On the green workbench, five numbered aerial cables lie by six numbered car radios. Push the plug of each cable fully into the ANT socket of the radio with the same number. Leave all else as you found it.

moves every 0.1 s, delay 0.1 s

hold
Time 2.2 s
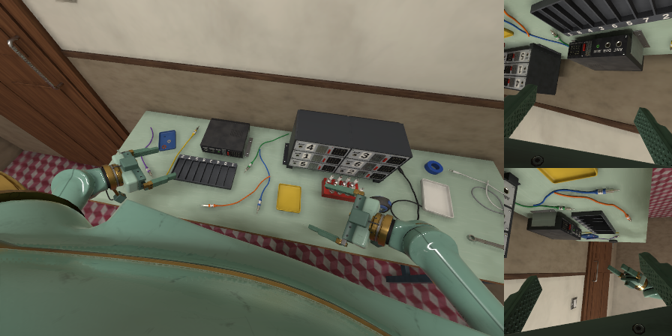C559 R546622295427545552458530414110e609589199 L431626334568542559437493577110e397590230

B495500500
B486500500
B479500500
B481500500
hold
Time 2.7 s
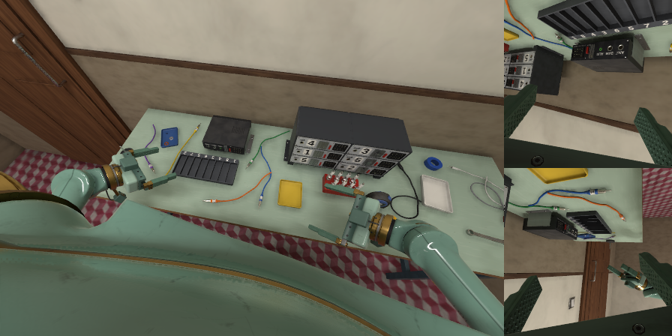C559 R546622295427545552458530414110e610589200 L431626335568542559437493577110e398590231

hold
hold
hold
hold
hold
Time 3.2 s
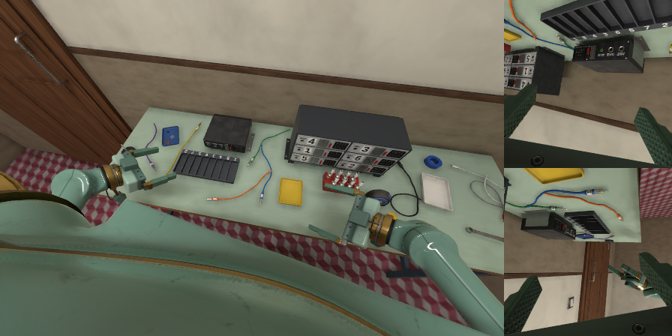C559 R546622295427545552458530414110e609589199 L431626334568542559437493577110e397590230

hold
R501499502501498498496 L508499502502504502495
R502498501504496495486 L516497501505509504482
R503497502507494492500 L527495502509515507500
R505496504509491488487 L536494503511520510488
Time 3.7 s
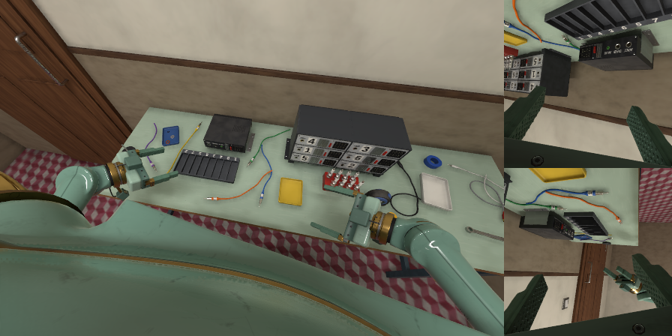C559 R547621295428547551462535414096e610589200 L436625335572542555445486582092e397590232

R508495506510489485500 L539493504513522512500
R510494507511488483487 L536493503514522513487e499506525
R511494507512488482500 L533492502515522513500
R513494508512488482487 L531492502516522513488
R514494508511488482500 L529492503516522513500
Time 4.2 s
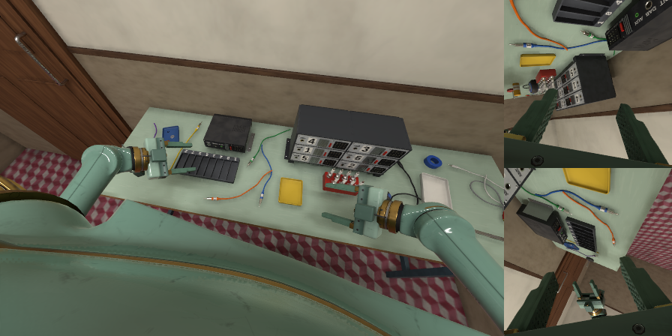C559 R551619299433558547494558419057e614586205 L455622337580548536487455589056e396593244

R516494508510489482487 L526492503516521513487
R517493508510489482500 L522492503516520514500
R518493508510489481489 L519492503517520514489e500499528
R519493508509489481500 L517492504517520514500e502499528
R521492509509490481495 L515491506517519515497e501497528
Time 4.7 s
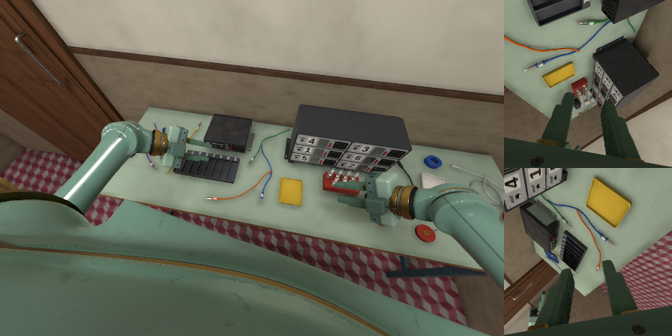C559 R560615303445570546532568434033e619582211 L468618339577560523532433567031e394593259

R522491509508491481500 L512491507517518515500
R522490509508491481500 L510490507518518515500
R523489508507491481500 L508489509518518515500
R525488508507491480500 L506488510518517516500
R526487508506492480500 L504487512518517517500e504492527
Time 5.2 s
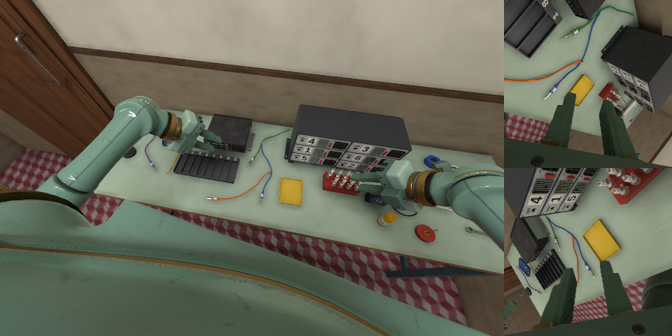C559 R573610308464580549565559452028e623576216 L474613343564574521569433527028e395590274

R527486508506492480500 L503486513518516517500
R529484507505492479500 L501484514518515517500
R530482506504493478500e506490506 L499482515518514518500
R532480506504493477500 L497479516519514519500
R534478505503494477500 L497477517519514519500
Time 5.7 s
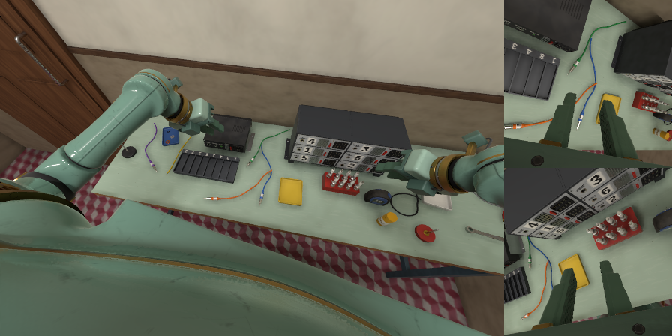C559 R588602312489584553589532468028e626570220 L474604350545584532589458485028e397585288

R532478504502495479500 L496475518519513520500e508489523
R528480503502496481500 L495474518519512520500e509490521
R521485501501497486500 L495478514514509515500e506492516
R513490500501498491500 L496485509509505510500
R506495500 L498492504505502505500
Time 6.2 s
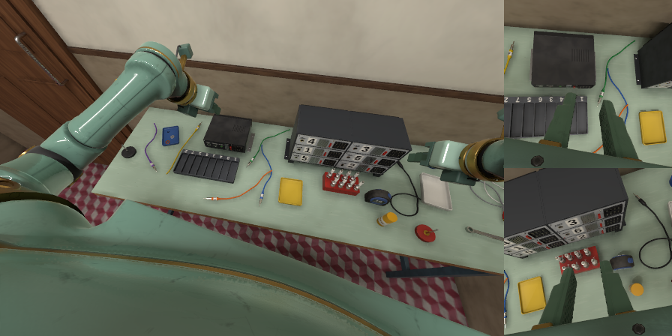C559 R602592314512582555597502476028e629564221 L472592359526583550591496459028e400579300

hold
hold
hold
R499502500 L500503499e496496502
R499509500e502505501 L500509499e489491506
R500517500e504510502 L500517500e486493508
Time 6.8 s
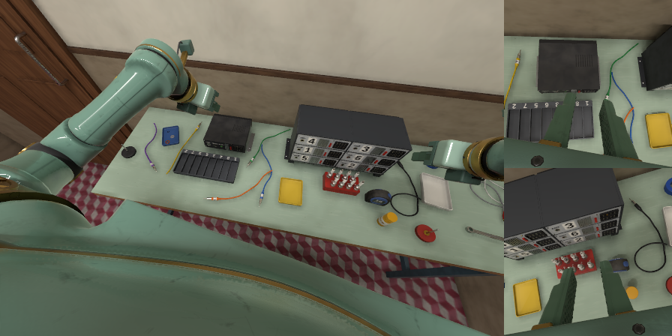C559 R603591314513582556597501476028e630563221 L472591359524582552591500458028e400577301

R500524500e504515501 L500524500499501500500e487499508
R500526500500500500500e503518501 L500527500e489504506
R500525499e503518501 L500525500e491506505
R500521499e504517501 L500520499e493507505
R500513499e504513502 L500512499e495505506
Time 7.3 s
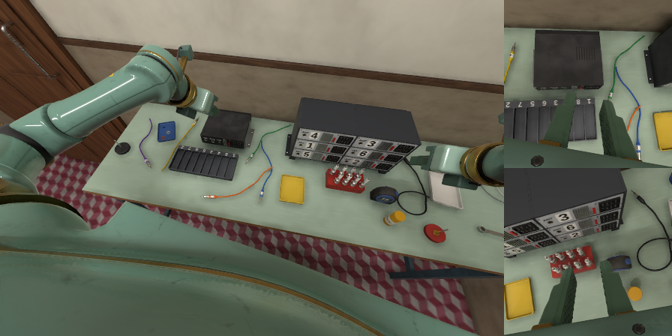C559 R602593311513582556597500476028e631560219 L471593357524582552591500458028e393567303

Re503505502 L500504499e496499504
hold
hold
hold
hold
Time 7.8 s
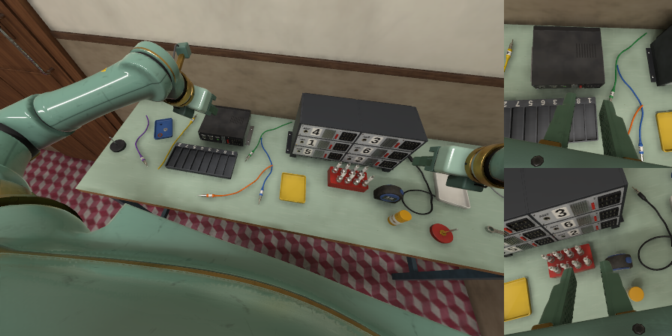C559 R602591310513582556597500476028e631558219 L470591356524582552591500458028e391562303

B500500499
B498501494
B496503486
B495505477
B493507468
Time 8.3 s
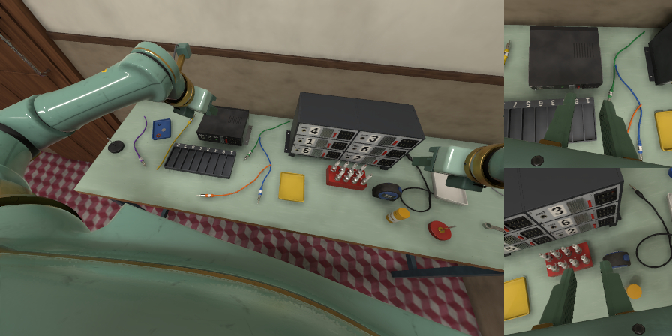C559 R602591310513582556597500476028e631558219 L470591356524582552591500458028e391562303

B491509459
B489511451
B487513444
B486515437
B485516432
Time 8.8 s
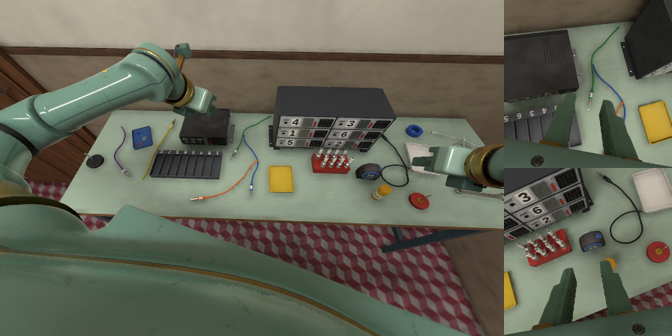C559 R602591310513582556597500476028e631558219 L470591356524582552591500458028e391562303

B484517426
B483517422
B483518419
B482519418
B482520417
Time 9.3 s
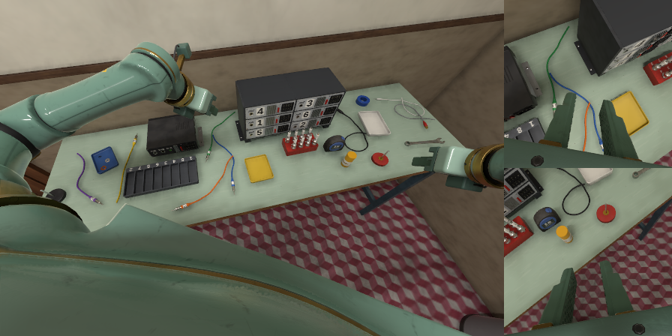C559 R602591310513582556597500476028e631558219 L470591356524582552591500458028e391562303

B482520417
B482519417
B483518420
B483517423
B484517427
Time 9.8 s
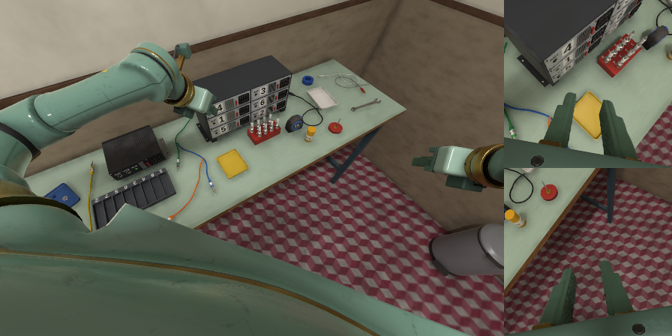C559 R602591310513582556597500476028e631558219 L470591356524582552591500458028e391562303

B485516433
B487514439
B488512445
B489510453
B491509461
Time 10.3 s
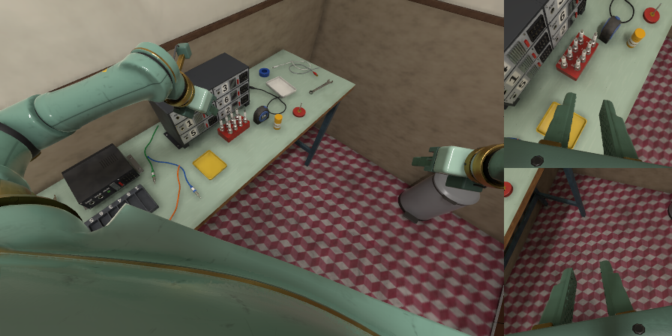C559 R602591310513582556597500476028e632558219 L471591356524582552591500458028e391562303

B493507469
B495505478
B497503487
hold
hold
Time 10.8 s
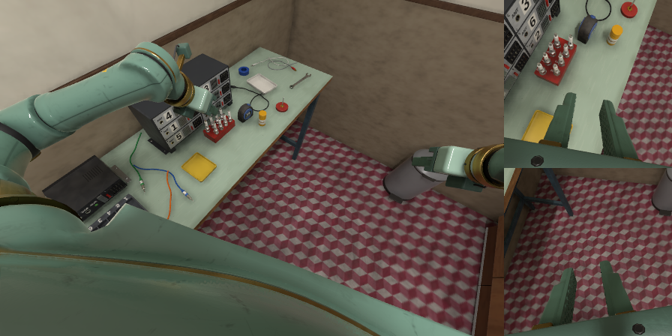C559 R602591310513582556597500476028e631558219 L471591356524582552591500458028e391562303

hold
L496506503500500500510
L492514508500500500535
L486526515
L481535521500500500528
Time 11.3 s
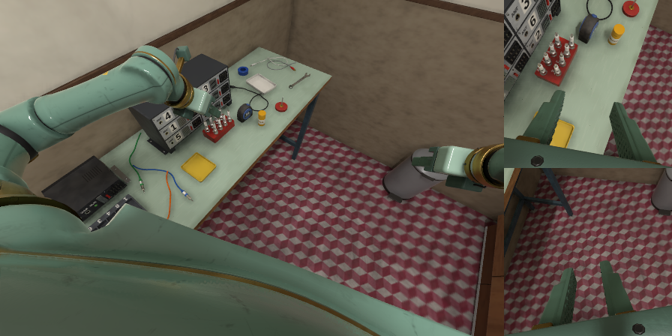C559 R602591310513582556597500476028e631558219 L469594358524582552591500457063e390563302

L477541524
L476544525501500499517
L479548522
L484550517502500499500
L491551510503500499500
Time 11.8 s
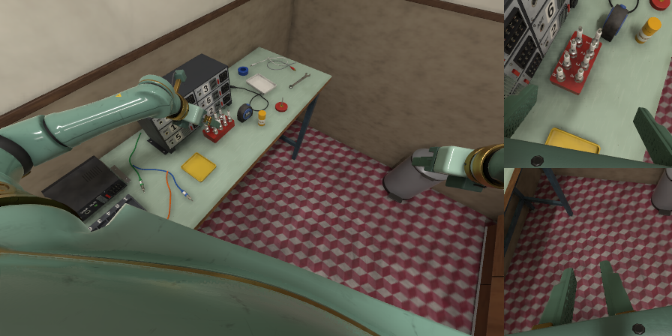C559 R602591310513582556597500476028e632558219 L458616370525582552590500457108e388567296

L496550504503501499500
L499541501503501499500
L500528500
L500516499502500499500
L501507500
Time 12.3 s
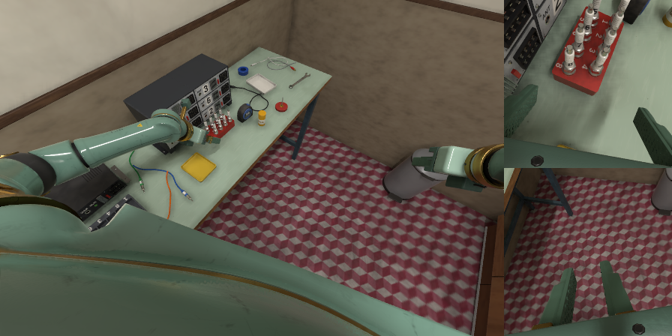C559 R602591310513582556597500476028e631558219 L455639373527580554590500456108e392576292

L500502500
hold
hold
hold
L502503505
L504507511
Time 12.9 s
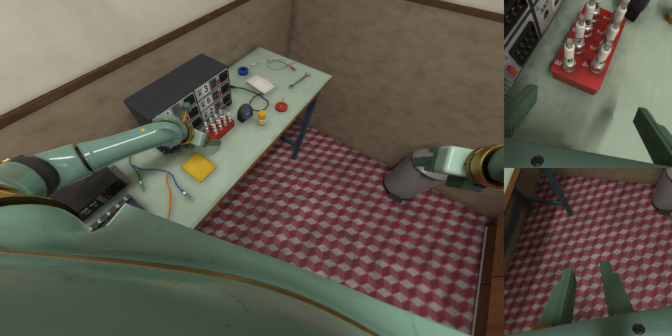C559 R602591310513582556597500476028e631558219 L456641373527579556590500456108e392578292

L506511516
L507513519
L507513517499500500500
L506511514
L506510512500500500500
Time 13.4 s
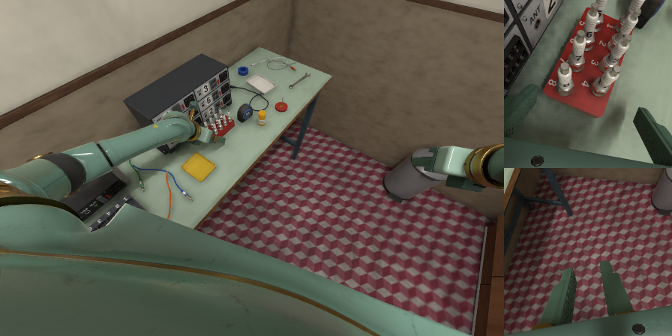C559 R602591310513582556597500476028e631558219 L459647382527579555590500456108e400582296

L506510511
L505508509
L504505507
L502503504
hold
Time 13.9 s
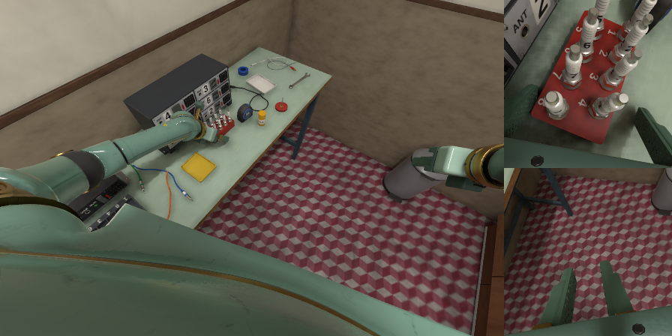C559 R602591310513582556597500476028e631558219 L462652387527579555590500456108e407584300

hold
L499499499
L499499499500500500482
L499499500
L499499500501500500469
L500499498501503500500
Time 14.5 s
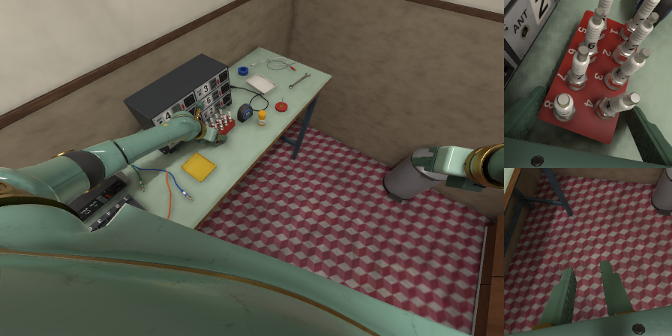C559 R602591310513582556597500476028e631558219 L461652387527579555590500456090e408584300

L502500496500506500490
L503500496500508500490
L503500496500509500490
L503500496500507500490
L504500496500505500490
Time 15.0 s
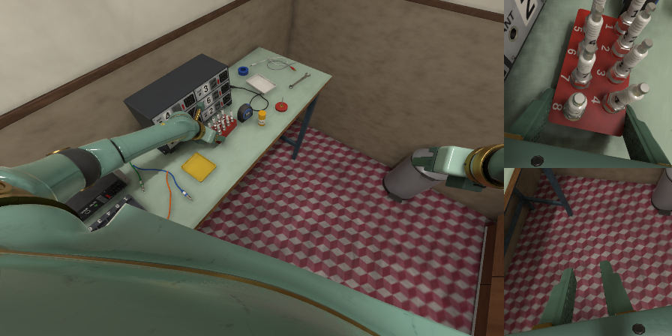C559 R602591310513582556597500476028e631558219 L462652386533579552584501446070e406582301

L505500496500504500500
L505500496499504500500
L506500496499504500500
L506500496500504500500
L505500496
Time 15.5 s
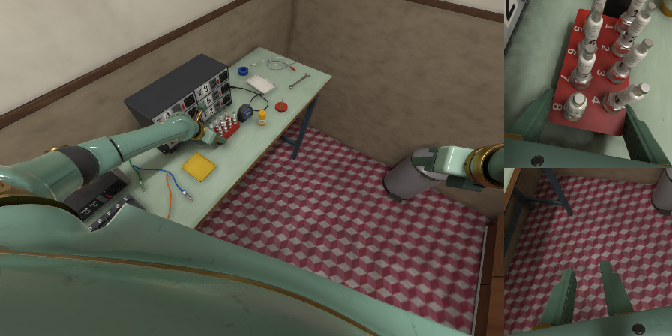C559 R602591310513582556597500476028e631558219 L464652384537579550580501440070e406582301

L504500497
L505500497
L506500496
L505500497
L505500497
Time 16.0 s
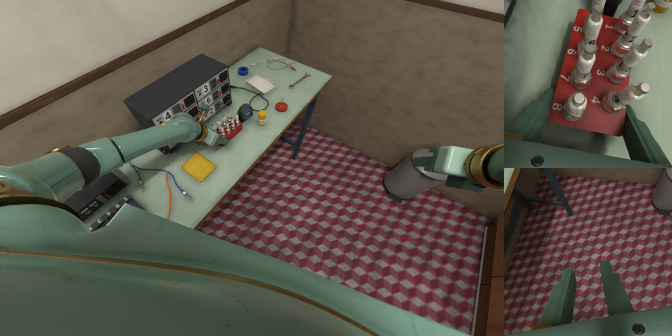C559 R602591310513582556597500476028e631558219 L467652382538579549579501438070e406582301

L505500497
L505500497
L505500497
L505499497
L505499497
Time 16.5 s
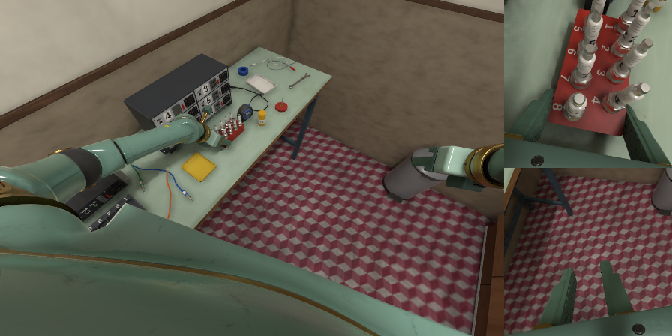C559 R602591310513582556597500476028e631558219 L470652381538579549579501438070e407583300

L504499497
hold
hold
hold
L500499499500500500518
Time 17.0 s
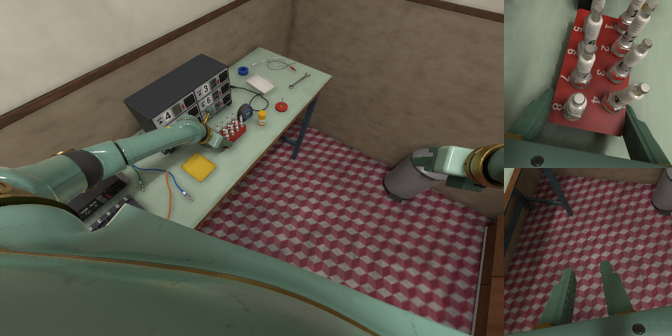C559 R602591310513582556597500476028e631558219 L471652380538579549579501438070e407584300

hold
L500500500
L500500500
L499498499
L498495497
L495489493
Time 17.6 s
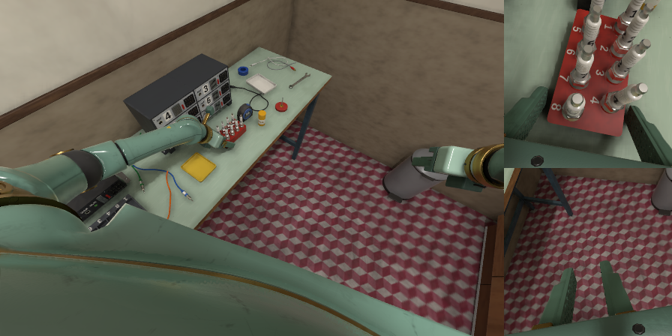C559 R602591310513582556597500476028e631558219 L471651380538579549579501438088e407584300

L491482489500500500503
L490472486
L489462485
L490453484499500500495
L492448483499499500500
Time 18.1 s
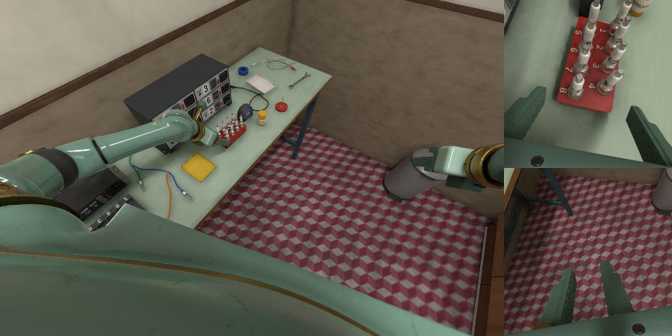C559 R602591310513582556597500476028e631558219 L467639374538579549579501438091e397578297

L497446481499497500479
L503447480498493500500
L509447478497491501476
L512447478497489502500
L511454480497490502487
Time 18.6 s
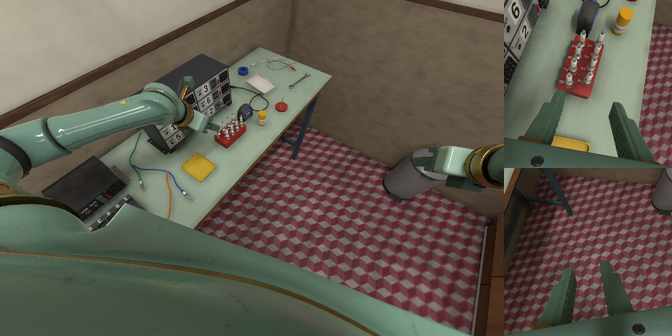C559 R602591310513582556597500476028e632558219 L467612364533580550584500446041e387565297

L509464484498492501500
L506477490499494500500
L503490495
L501497499
hold
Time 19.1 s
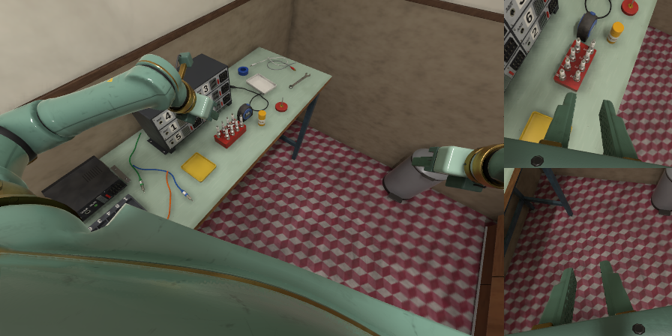C559 R602591310513582556597500476028e631558219 L470595356525582552591499458028e390563302

hold
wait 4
B498500499
B494500499
B487500498
L500499498 B480500497
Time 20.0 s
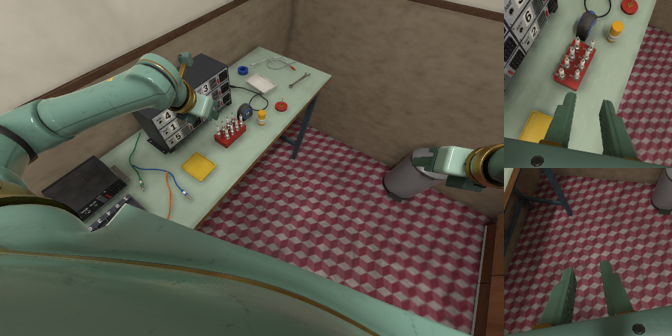C559 R602591310513582556597500476028e631558218 L470596356525582552590499457028e390563301

B473501496
B467501495
B461500495
B454500494
B449501493
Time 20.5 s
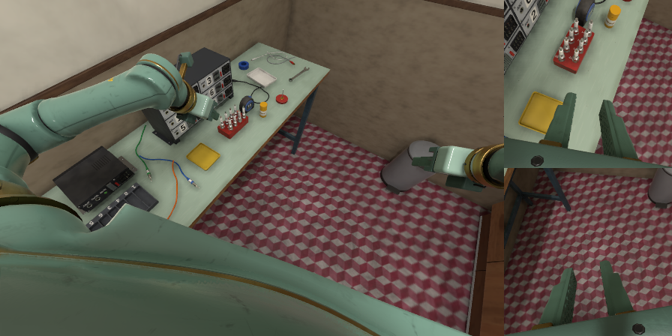C559 R602591310513582556597500476028e631558218 L471596356525582552590499457028e390563302

B444501492
L499499499 B439501492
B435501491
B433501490
B430501490
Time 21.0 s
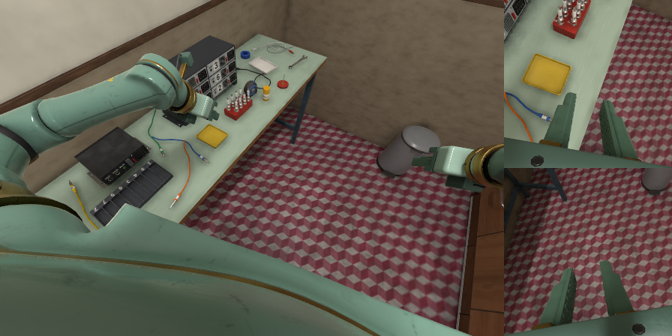C559 R602591310513582556597500476028e631558218 L471595356525582552590499457028e390563302

B428501490
B426502490
B426502490
B425501490
B427501490
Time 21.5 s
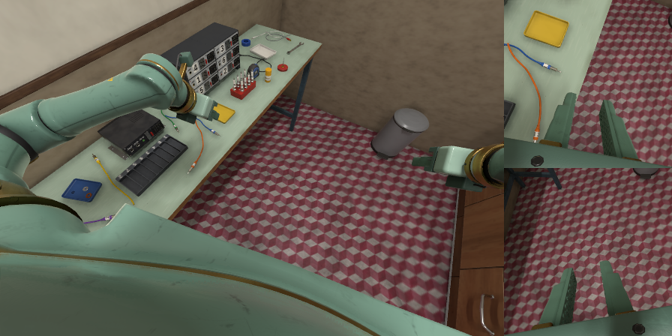C559 R602591310513582556597500476028e631558219 L471595356525582552590499457028e390563302

B428501490
B430501490
B432502490
B436502491
B440501492
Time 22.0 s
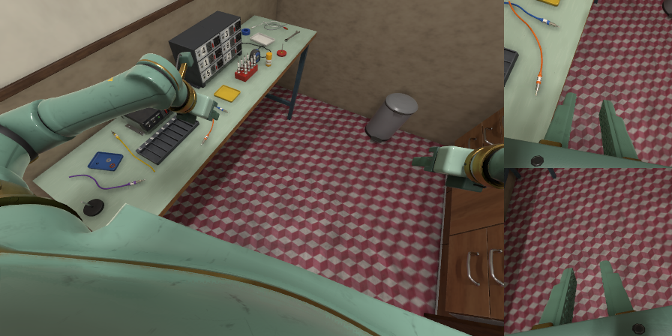C559 R602591310513582556597500476028e631558219 L471595357525582552590499457028e390563302

B445500492
B449500493
B455501494
B461501495
B467500495
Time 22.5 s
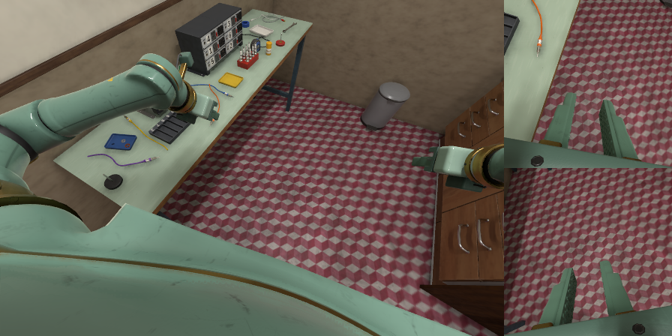C559 R602591310513582556597500476028e631558219 L471595357525582552590499457028e390563303

B474500496
B481500497
B487500498
hold
B498503500
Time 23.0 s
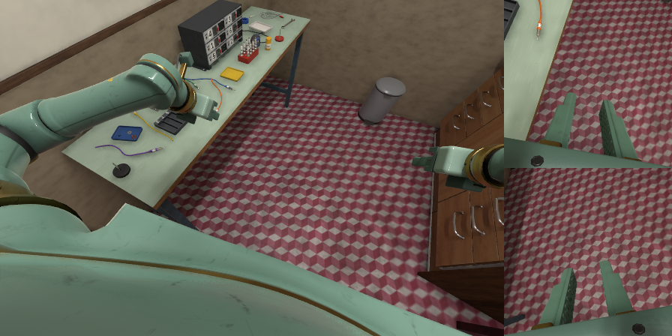C559 R602591310513582556597500476028e631558219 L471595357525582552590499457028e390563302

B497508500
B495514499
B493520498
B491526497
B489531497
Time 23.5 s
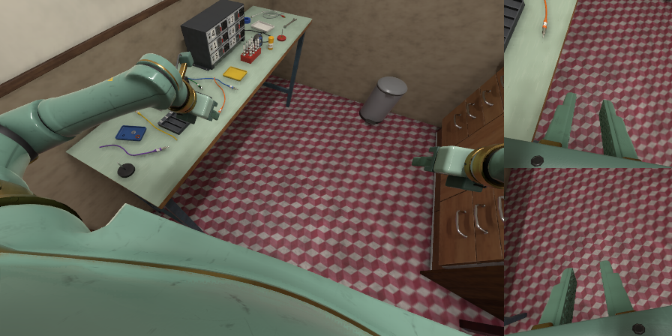C559 R602591310513582556597500476028e631558219 L471595356525582552590499457028e390563302

B488536497
B486540496
B485543496
B484546496
B483547496
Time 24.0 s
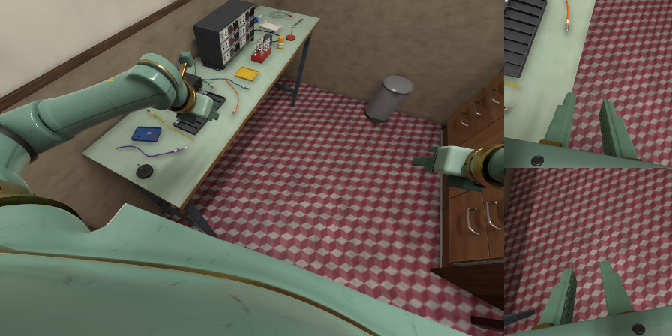C559 R602591310513582556597500476028e631558219 L471595356525582552590499457028e390563302

B482548495
B482549495
B483548496
B484546496
B485543496
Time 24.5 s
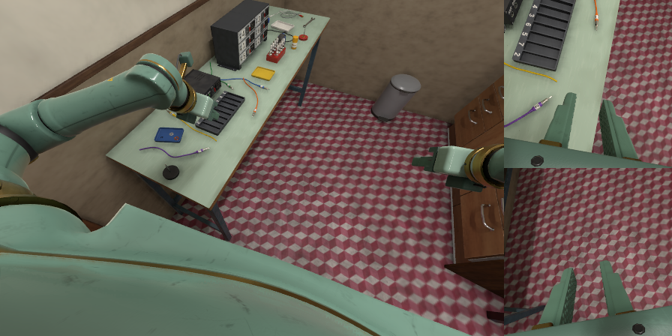C559 R602591310513582556597500476028e632558219 L471595356525582552590499457028e390563302

B485540496
B487536497
B489532497
B490526497
B492521498
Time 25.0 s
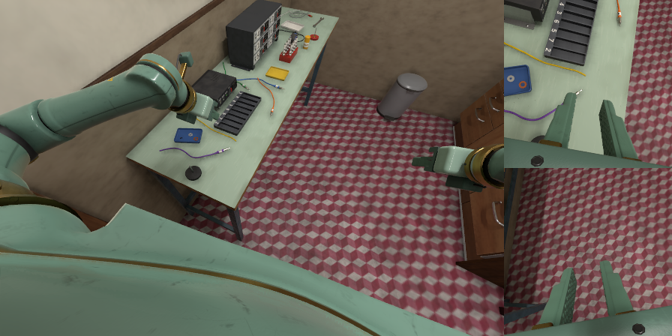C559 R602591310513582556597500476028e632558219 L471595356525582552590499457028e391563302

B495515499
B497509499
hold
hold
hold
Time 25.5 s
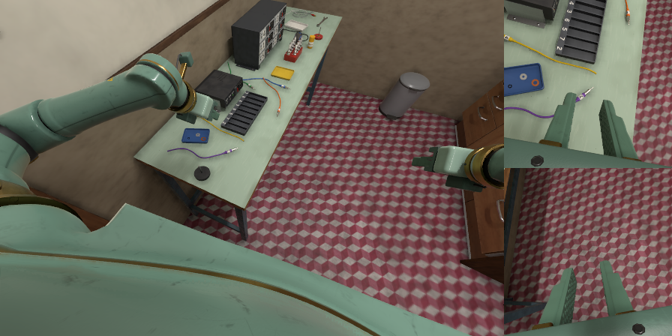C559 R602591310513582556597500476028e632558218 L471595356525582552590499457028e391563302

hold
hold
L503507499500503500500
L507516497499507501500
L512529495498512502500
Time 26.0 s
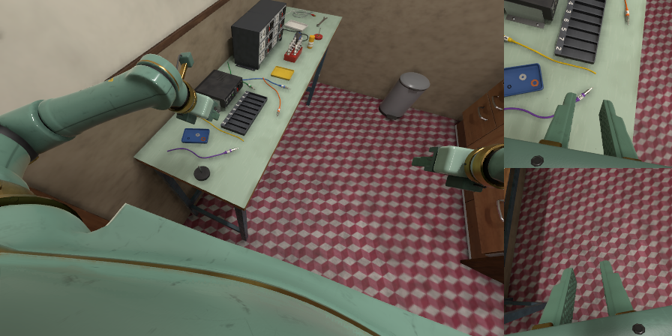C559 R602591310513582556597500476028e632558219 L471596356526582551590499456028e390563302

L516540494498517502500
L519548493498520502500
L519550493497522503500
L515550493497524503500
L510547494497524503500
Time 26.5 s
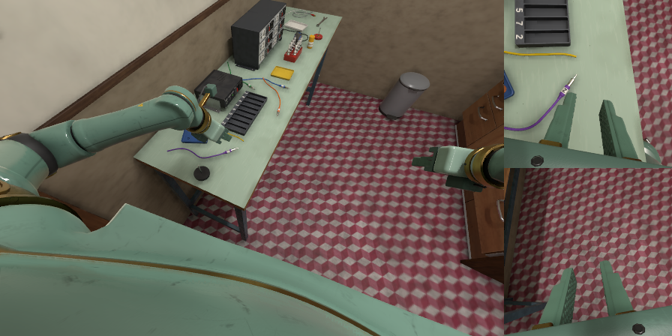C559 R602591310513582556597500476028e631558219 L480618354536585538572501430028e395572300

L505537495498519502500
L502524497498514501500
L500513498499508501500
L499506499500504501500
hold
